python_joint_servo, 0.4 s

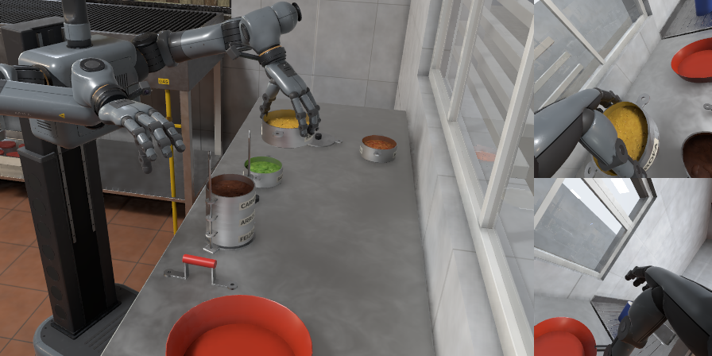R joints 105 101 -100 122 32 -55 94, 649 -346 357, 58 -12 -80, 74 -33 59, 96, tips 17 -27 115, 31 120 115, 6 121 116, -19 121 112. L joints 96 47 -63 68 -102 79 -147, 667 45 305, -3 0 -100, -99 14 3, 96, tips 17 14 121, 30 -112 119, 6 -116 120, -18 -110 119. Torso joints 669. Base. Camera 1217 -935 764, -45 75 -47, 85 53 3
right.servo_j([1.829, 1.754, -1.753, 2.131, 0.558, -0.964, 1.646])
right.gripper.move(0.096)
right.move_thumb(0.017, -0.027, 0.115)
right.move_index(0.031, 0.120, 0.115)
right.move_middle(0.006, 0.121, 0.116)
right.move_ring(-0.019, 0.121, 0.112)
left.servo_j([1.674, 0.825, -1.093, 1.183, -1.783, 1.381, -2.558])
left.gripper.move(0.096)
left.move_thumb(0.017, 0.014, 0.121)
left.move_index(0.030, -0.112, 0.119)
left.move_middle(0.006, -0.116, 0.120)
left.move_ring(-0.018, -0.110, 0.119)
torso.move(0.669)
base.move(0.000, 0.000, 0.000)

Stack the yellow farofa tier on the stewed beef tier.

right.move_thumb(0.017, -0.028, 0.114)
right.move_index(0.031, 0.120, 0.114)
right.move_ring(-0.020, 0.121, 0.112)
left.servo_j([1.734, 0.808, -1.044, 1.317, -1.711, 1.442, -2.553])
left.move_thumb(0.016, -0.020, 0.124)
left.move_index(0.029, -0.091, 0.125)
left.move_middle(0.006, -0.098, 0.123)
left.move_ring(-0.018, -0.102, 0.121)
